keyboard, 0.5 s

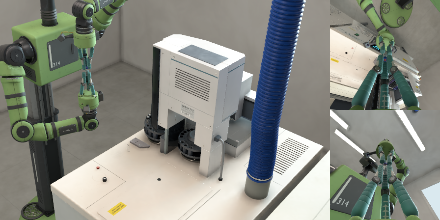R -286 835 1572, 0 -100 0, 88 0 -48, 10. L -285 795 1571, 0 100 0, -34 0 94, 10. Camera 1096, 2 53 85, 100 -4 0

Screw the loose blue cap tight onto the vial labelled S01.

R> x10 L> d2 x10
